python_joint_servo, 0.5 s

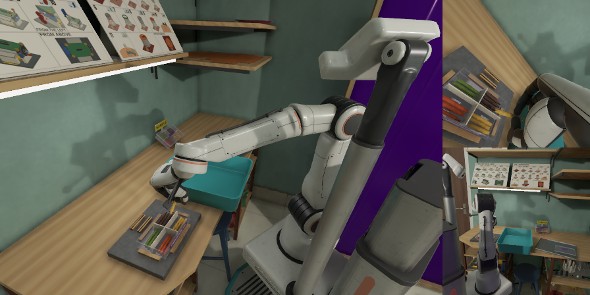R joints -67 -5 113 -61 73 31, 357 370 116, 11 -33 -94, 90 43 -5, 0, tips 24 54 155, 26 78 157, 9 64 89, -15 61 80, -32 59 73. Torso joints 316. Base. Camera -177 585 652, 69 -52 -49, -58 -81 4
arm.servo_j([-1.174, -0.093, 1.972, -1.072, 1.278, 0.539])
arm.gripper.move(0.000)
arm.move_thumb(0.024, 0.054, 0.155)
arm.move_index(0.026, 0.078, 0.157)
arm.move_middle(0.009, 0.064, 0.089)
arm.move_ring(-0.015, 0.061, 0.080)
arm.move_little(-0.032, 0.059, 0.073)
torso.move(0.316)
base.move(0.000, 0.000, 0.000)

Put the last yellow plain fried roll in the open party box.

arm.servo_j([-1.219, -0.060, 1.986, -1.070, 1.247, 0.597])
arm.move_thumb(0.025, 0.058, 0.153)
arm.move_index(0.027, 0.074, 0.156)
arm.move_ring(-0.014, 0.061, 0.079)
arm.move_little(-0.031, 0.058, 0.073)
